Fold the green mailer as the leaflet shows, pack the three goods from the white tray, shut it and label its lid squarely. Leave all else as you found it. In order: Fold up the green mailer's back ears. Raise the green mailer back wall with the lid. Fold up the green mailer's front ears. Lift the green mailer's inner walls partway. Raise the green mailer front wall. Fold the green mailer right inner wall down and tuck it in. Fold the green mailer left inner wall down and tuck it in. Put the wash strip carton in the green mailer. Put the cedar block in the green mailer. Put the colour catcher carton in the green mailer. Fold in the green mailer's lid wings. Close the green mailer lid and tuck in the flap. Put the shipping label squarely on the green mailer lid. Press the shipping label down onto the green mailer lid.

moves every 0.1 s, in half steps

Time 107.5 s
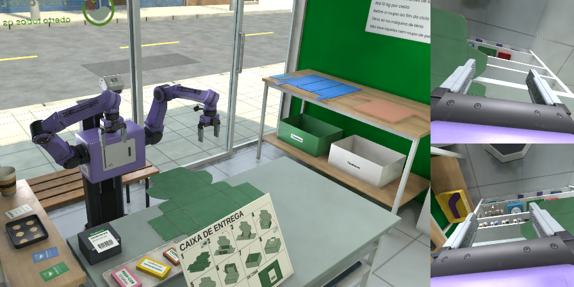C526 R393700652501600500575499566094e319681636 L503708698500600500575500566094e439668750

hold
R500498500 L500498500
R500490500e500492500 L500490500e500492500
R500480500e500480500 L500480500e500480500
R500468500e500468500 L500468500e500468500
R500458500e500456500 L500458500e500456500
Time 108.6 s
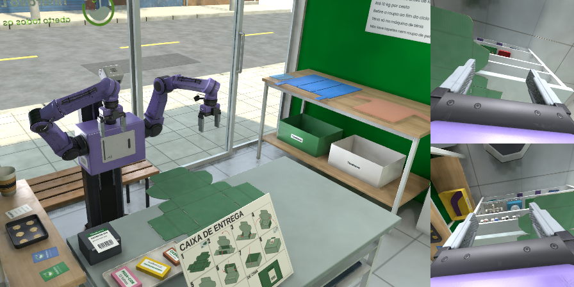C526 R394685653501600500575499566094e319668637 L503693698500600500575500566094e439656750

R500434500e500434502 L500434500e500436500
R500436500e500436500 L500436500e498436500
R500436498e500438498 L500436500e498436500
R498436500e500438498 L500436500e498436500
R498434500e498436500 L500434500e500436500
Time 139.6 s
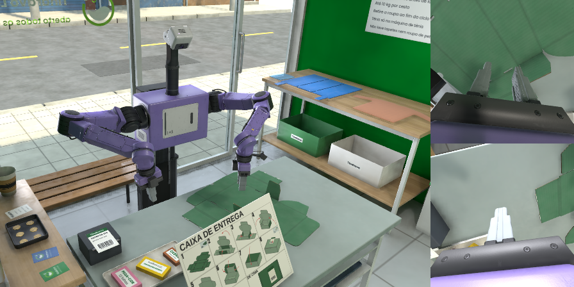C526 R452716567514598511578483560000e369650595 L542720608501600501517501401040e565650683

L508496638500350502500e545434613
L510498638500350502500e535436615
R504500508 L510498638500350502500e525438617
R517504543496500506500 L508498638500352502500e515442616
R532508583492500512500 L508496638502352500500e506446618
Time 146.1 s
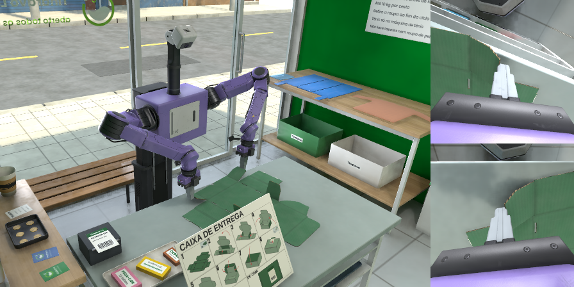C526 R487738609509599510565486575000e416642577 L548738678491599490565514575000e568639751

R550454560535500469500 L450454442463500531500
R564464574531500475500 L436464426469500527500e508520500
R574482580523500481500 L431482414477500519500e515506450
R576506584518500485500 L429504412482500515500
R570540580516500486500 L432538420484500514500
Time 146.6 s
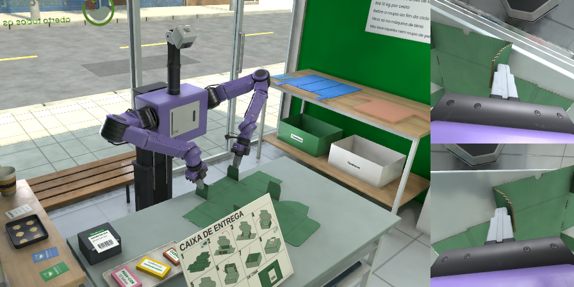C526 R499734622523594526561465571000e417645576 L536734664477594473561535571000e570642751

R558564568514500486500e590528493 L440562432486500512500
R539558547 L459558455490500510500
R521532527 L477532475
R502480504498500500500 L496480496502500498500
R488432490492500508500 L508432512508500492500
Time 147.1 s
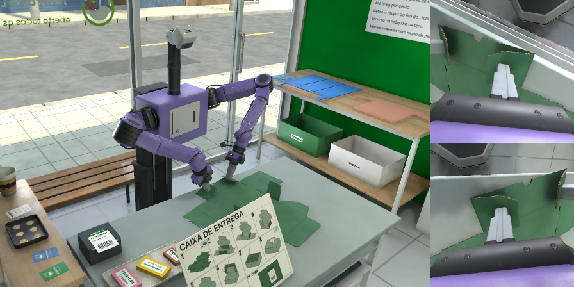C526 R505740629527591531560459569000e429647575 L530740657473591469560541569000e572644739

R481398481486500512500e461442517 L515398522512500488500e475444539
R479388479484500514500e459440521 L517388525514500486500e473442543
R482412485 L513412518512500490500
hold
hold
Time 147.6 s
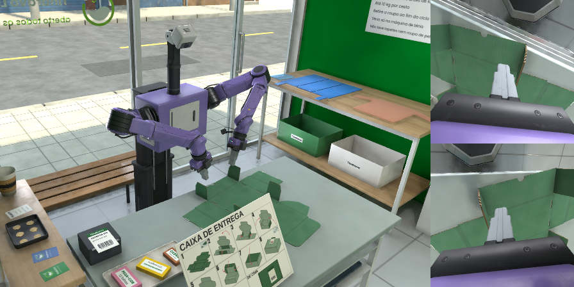C526 R502724626521595524562468572000e422638578 L533724661479595476562532572000e568635746

L502492502
R500498498500500502500
hold
hold
hold
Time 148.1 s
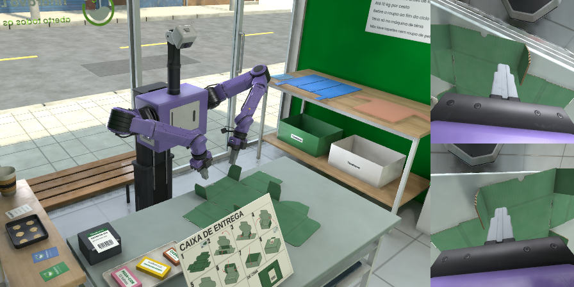C526 R502723626520595523562469572000e422638578 L533723661479595476562531572000e567635746

R480500447492500506500 L549502527508500492500
R459502395486500512500 L598502555514500486500e494512556
R443502348479500517500 L642502580521500481500e492520578
R433502330477500521500 L657502593525500479500e492526580
R433506322475500523500 L665508593527502479500
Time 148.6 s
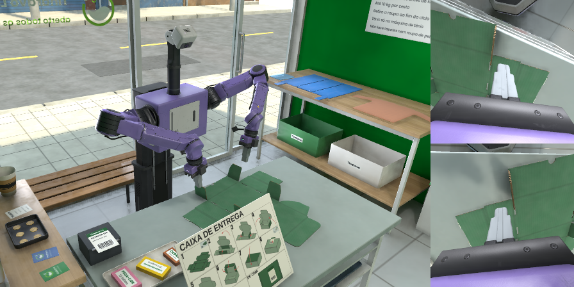C526 R494724605513598514564481574000e412640578 L552723672488598485564519574000e567637756

R439516318473500523500e454522501 L669516587527500479500
R463540323477498521500e492522494 L670542561525500481500
R489566332479500517500e530524487 L663568535521500483500
R510598358486500514500e563524482 L640598510516500486500
R521616387488500510500e577530480 L610618495
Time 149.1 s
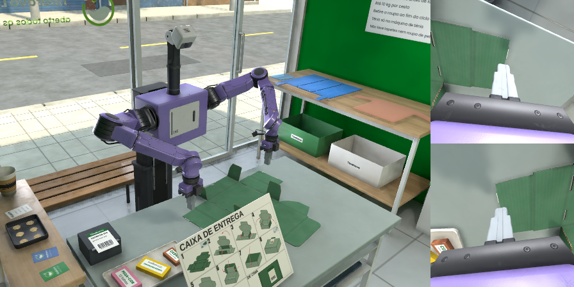C526 R490733575502600503566497575000e411644577 L581734680498600499565502576000e568642757

R518610429e567536482 L572610492
R511590462 L538590495
R502556484 L516556498
R500530496 L502528500
R506510506 L494510494
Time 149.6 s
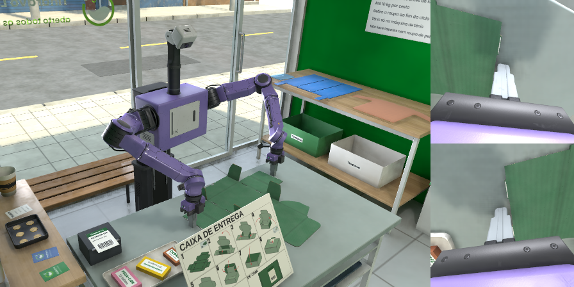C526 R492747568500600500565500576000e420649574 L588747680500600500566500576000e572647748

R512502512 L488502488500500498500
R512500514 L488500486
R510498510 L492498490
R506484506496500504500 L494484492504500496500
R508466510492500506500 L492466490508500492500
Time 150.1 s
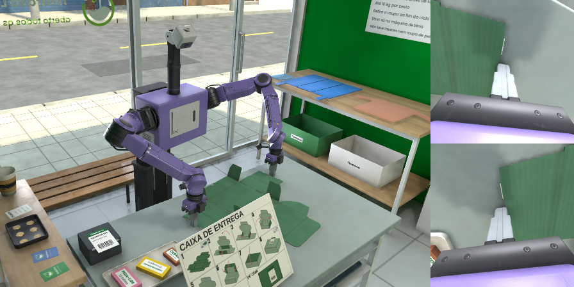C526 R493746569498600498565502576000e421648574 L587746678502600502565498576000e572646747

R512452512486500514500 L488452488514500486500
R515444518479500517500 L484444484521500483500e485452450
R519444523475500521500 L479444477525500479500e482448433
R521452525475500521500 L479452475525500479500
R512476514488500510500e532480513 L488476484510500490500
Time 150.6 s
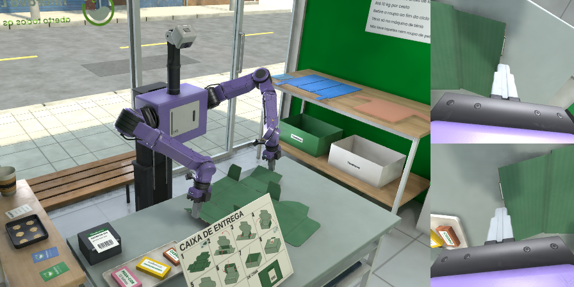C526 R495736572485598484564522574000e430639578 L585737676514597517564478574000e569637737

R500506500504500494500 L500506498494500504500
R490530488519500483500 L512530510480502515500
R487544482527498477500 L516544514473502521500
R486552484527500477500 L516552514473500523500
R490556488525500479500 L512556512475500521500
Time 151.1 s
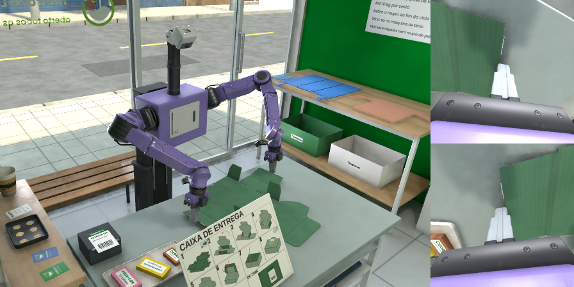C526 R493742570495600494565508575000e424644576 L587742678505600506565492575000e570641743

R492544492 L508544508
R496528496 L504526504490500508500
R502512502504500496500 L498512498
R506504508 L492502492
R508496510 L492496492
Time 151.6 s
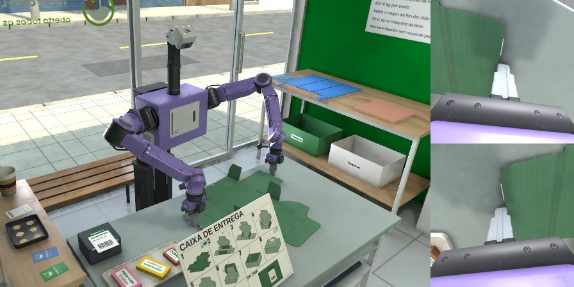C526 R493747569500600500565501576000e421648574 L587747678501600501566499575000e572646747

R508488508 L492488492
R508478510 L492478492e498494506
R510468512502500498500e490494502 L490468490498500502500e498494512
R514458516510500490500 L486460486490500510500
R517452523521500483500 L481454479479500517500
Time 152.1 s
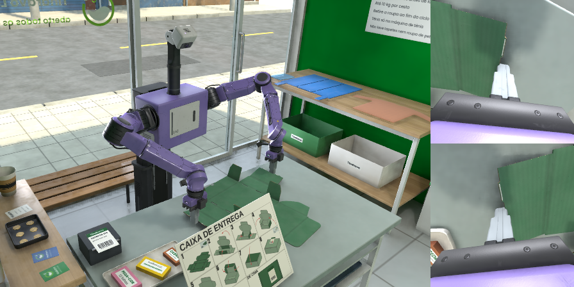C526 R494742570501600501565499576000e420647575 L586742677499600499565501576000e571645748

R523452529529500475500 L475452471471500523500
R531452537533500473500 L467452463467500527500
R541458547533500473500 L457458453467500527500
R548466555529500475500 L450464444469500527500
R541480547523500481500 L457480453
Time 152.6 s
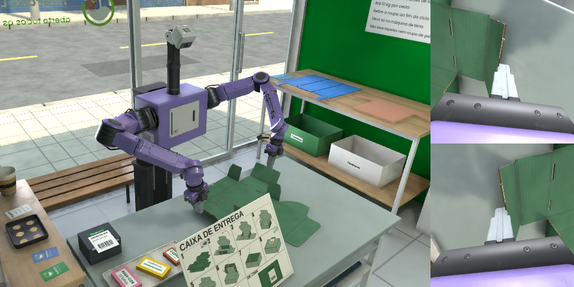C526 R500733578516597519563475573000e413649575 L580734670484597481563525573000e570647756

R527488529 L475488469
hold
hold
hold
R502500502500500500500
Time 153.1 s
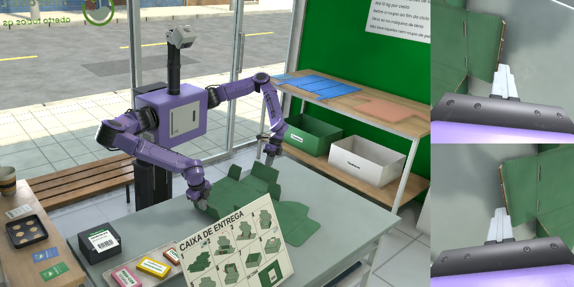C526 R502732580520595523562469572000e413650575 L578732668481595477562530572000e570648756

hold
hold
L500500498
R504502504496500504500 L498502494502502498500
R508502508492500506500 L494502490506502494500
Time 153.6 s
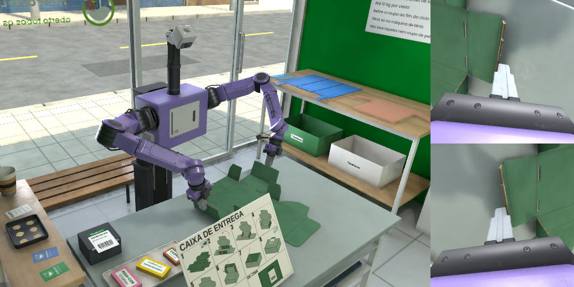C526 R502732580519596522563470572000e413650575 L577732667481596478563530572000e571648755

R512502510490500510500 L492502486510502490500
R514498514488500510500 L490498484512500490500
R519478521490500510500e534476505 L483478475510500490500e499474466
R527456531e532468509 L475454467
R537438541e532466511 L465436459504500496500
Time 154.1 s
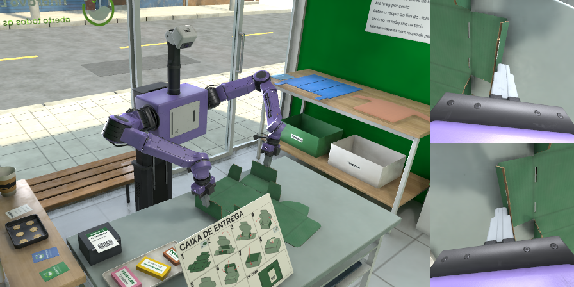C526 R505729584514598516564479574000e419645575 L575729663486598484564521574000e570643749

R543430549e534464513 L457430453
R548434557502500498500 L452434445498500502500
R552442564504500496500 L446442438496500504500
R556454568508500492500 L442454432492500508500
R560466570510500490500 L438466430490500510500
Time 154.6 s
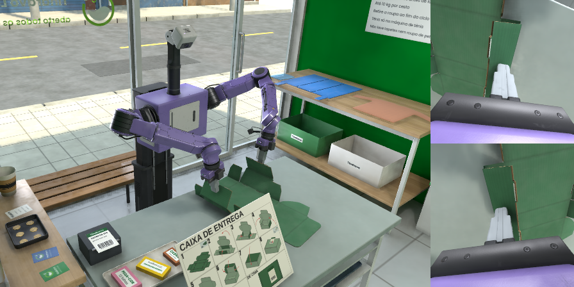C526 R515718595516597518564476573000e426639578 L566718653485597482564523573000e569637742

R564478574514500488500e542498505 L436478426486500512500e501498458
R562488572516500486500 L438488430484500514500
R546494555 L452494447
R523496527 L477496473
R481492479494500504500 L517492521504500496500
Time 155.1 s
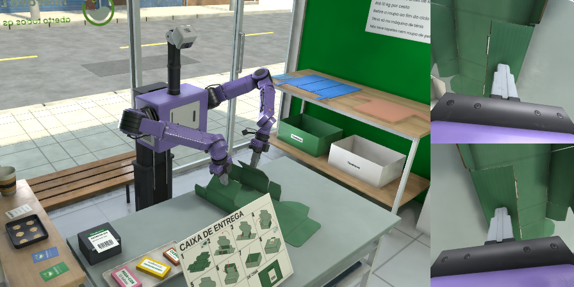C526 R524716605521595525562467571000e433639579 L557716643479595475562532571000e569637736

R442488434484500514500e460488501 L556488566516500486500
R415488401475500521500e444484500 L585488599525500479500
R405492391473500523500e440490500 L595490611527500477500e490488560
R415480401479500517500 L585480601521500483500
R426470426486494512540 L566470576512506488540
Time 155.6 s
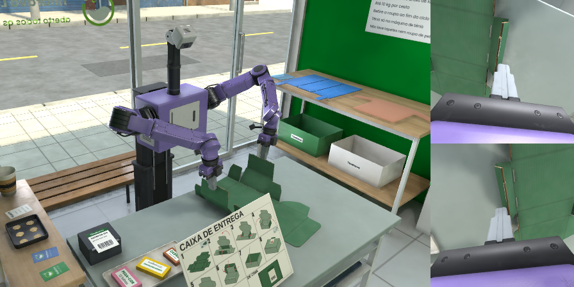C526 R510713588511599512565484574003e424637579 L571713659490599487565516574000e567634744

R431466482492464512540 L525468519498538490540
R425474540494430514531 L485476464488574488540
R419486584494402516500e476498501 L454488421480606485516e515520454
R419496606493386518510e488498502 L439500398476620485527e520530435
R420510620493380518500e506498500 L429522386474622485500e522542421
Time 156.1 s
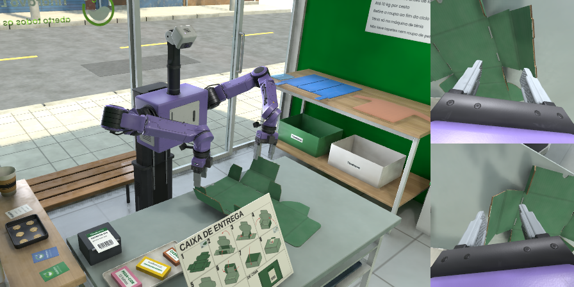C526 R496709597498600509524492597060e416636579 L567710651490598484594514531070e568636743

R424522630493378520500e528494501 L422548378472620487500e521552403
R432544642495376520500e558494502 L416576371472616487500e517564386
R440562648495378520500e592494505 L412598369472614487500e510580376
R443576652495378520500e624498512 L410612367474610487500e500592370
R448576649495384518500e641502520 L412614373474604489500e490598374
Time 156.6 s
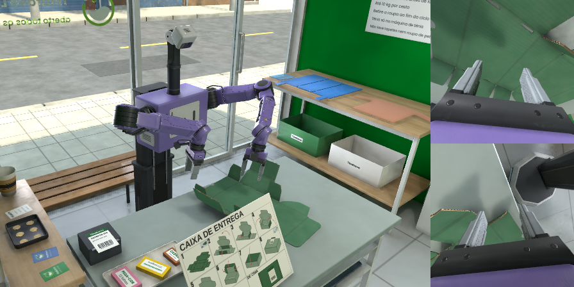C526 R484719623483598497449494586060e427635580 L552725627484596479590506457070e571648722

R461558613498412514500 L433586406480576491500e487578404
R474536569 L458552443486546496500
R487516534 L481522475
hold
R496502506502496500500
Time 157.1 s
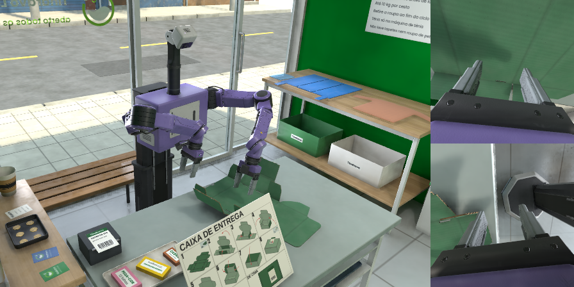C526 R480724635480597490426492567060e442635583 L545733618480595477575500434070e569657710

hold
R500500500
hold
R500506500 L500506500
R502542498 L502538500
R504582496e538548491 L502572500
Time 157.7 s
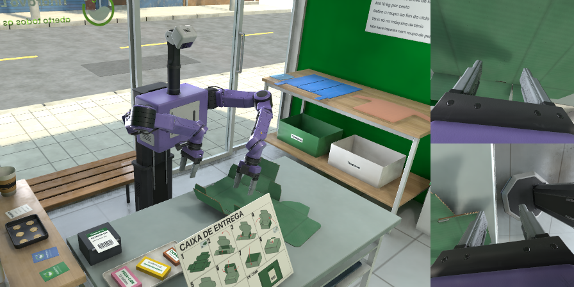C526 R480726635480598490426491566060e443636582 L545734618480595477575500434070e569658710

R508602492e544560489 L502584500
R510596490e538562489 L502574498
R508566492e524544493 L502546500
R506532496e510524494
R508498494500500496500e496498500
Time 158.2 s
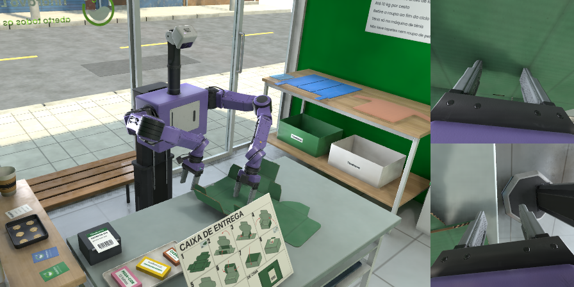C526 R482741633480597490426491566060e449645581 L545745617480595476575500434070e569663708

R512472488498500496500e484480502
R521456481492500492500e480470503
R525450475488498488500e476464505
R535450467483496481500
R543452457481494475500
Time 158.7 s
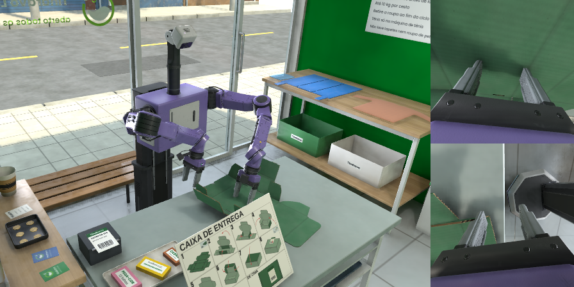C526 R485734630485598486425498566059e446641581 L545745617480595476575500434070e569664708

R556458448477492473500
R566466440475492471500e484478504
R572480436473492471500e496490502
R574494434475492471500
R576508432479492475500
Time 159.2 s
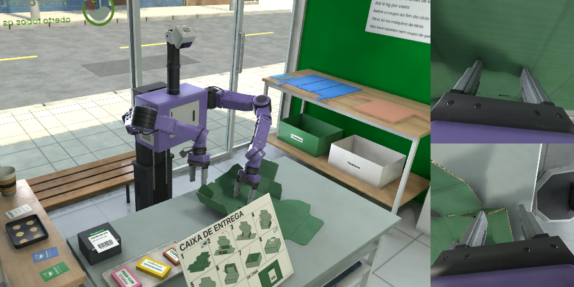C526 R495728621503595470424522561059e443636582 L545745618480595476575500434070e569664708

R574518434485494478500
R564520446499496480500
R547516459513498480500e457544469
R533512469525498479500
R527506481529500479500
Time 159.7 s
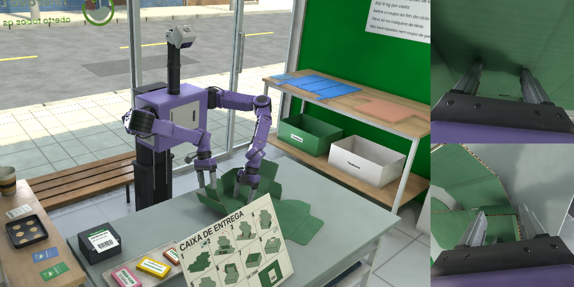C526 R507728611519593468427535558060e439640579 L545745618480595476575500434070e569664708

R538504509525500483500
R555502540
R568502566e583496524
R576502580504500500500e605492535
R566510584506500504500
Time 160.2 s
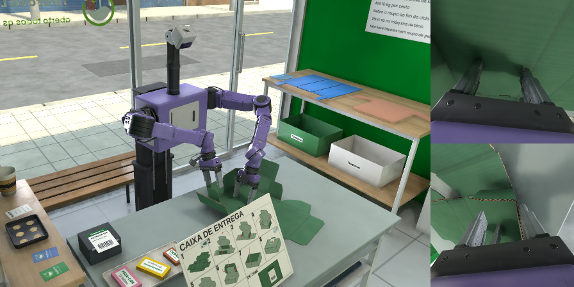C526 R514728616525594477429534561060e442642579 L545745618480595477575500434070e569664708

R502502498500500500500 L502502500500500500500
hold
hold
hold
hold
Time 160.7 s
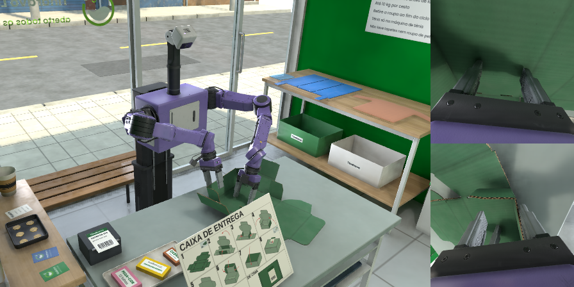C526 R514728616525594477429534561060e442642579 L546745618480595477575500434070e569663708

hold
hold
L500508500
R502502502500500500488 L500512500
R509508518502498502500 L500514500
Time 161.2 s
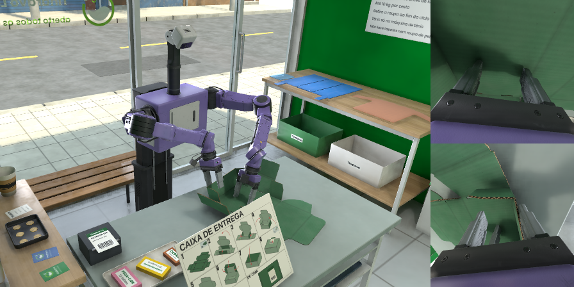C526 R514728616525594477429534561049e442643579 L546745618480595477575500434070e569663708

R517514535504494504500
R524522551506492504500
R528526559508492506500e557514518
R530528563508490506500
R528528559508492506460
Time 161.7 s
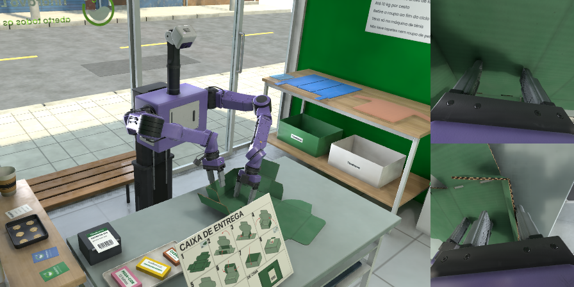C526 R517732624522596481425530559048e451644582 L546745618480595477575500434070e569664708

R523520545508492504460
R515514526504496502460
R510506510502498500485
R506504504502500500500
hold
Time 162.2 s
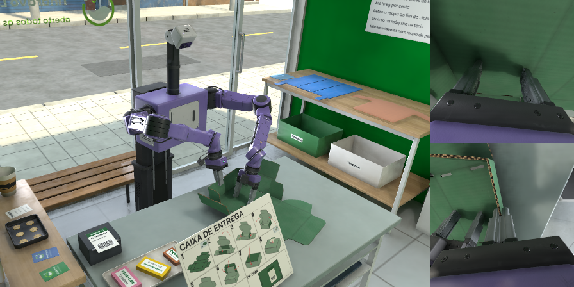C526 R520734630521596483422527557002e456645584 L546745618480595477575500434070e569664708

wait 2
L500508500
R506506500504500502500 L504484500
L510454504
R504506502506502504500 L522408513e509456532
R496506506506506504500 L535374523500500500522e511440546
R494506510506508504500 L559366532506500498500e509440548
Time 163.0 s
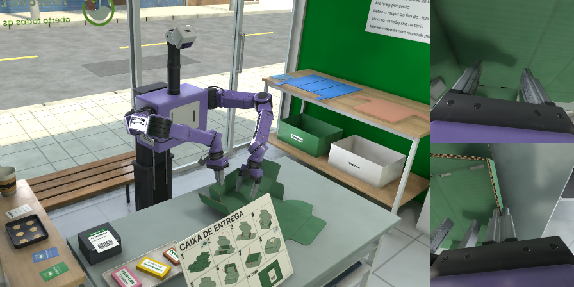C526 R521734630520597484423526558002e456645584 L548736619480595477575500434085e570659711

R492506514506510506500 L583378536514500494500e501444532
R490506516506512506500 L615418535526500491500e494464504
R490506514506510506500 L639458532536502485500
R492508510506508504500 L657492531543502483500
R494512504 L657508527545502481500
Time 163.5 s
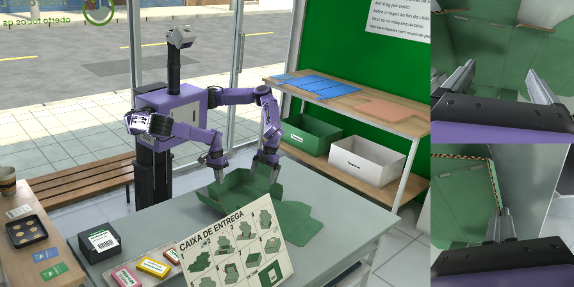C526 R519734632518597484426524563002e458644586 L569721625486599492575505434092e569652712

L619510522534502485500
R496512502 L572504514
hold
hold
L506500500
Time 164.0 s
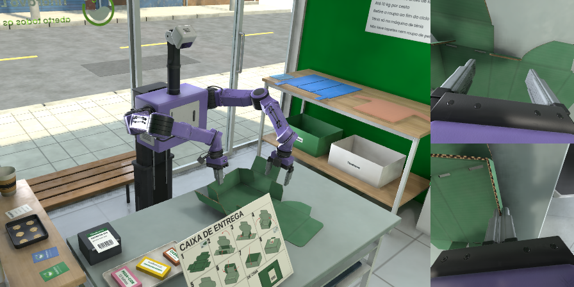C526 R519734632518597484426524563002e458644586 L583722628492599506575510435092e566653704

hold
hold
L506538498
L508576498502498500500e500542488
L512610498e500564484
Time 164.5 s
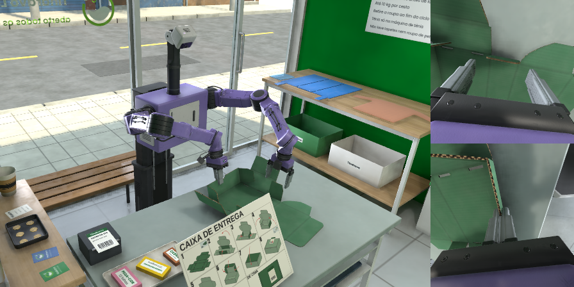C526 R519734632518597484426524563002e458644586 L584728628493599507575510435092e566655703

L512618500500496502500
L502582506
L488536514
L479494519
L473470523
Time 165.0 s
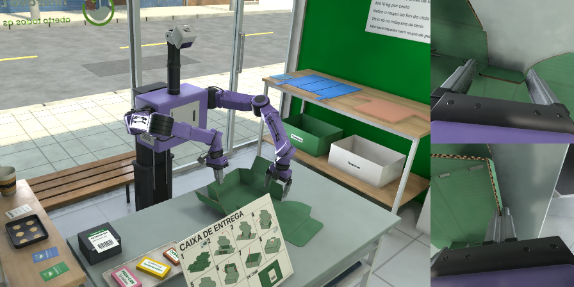C526 R519734632518597484426524563002e458644586 L583738630492599507576510436092e567662703

L473460525
L471458525
L465456529
L461456533
L453458539
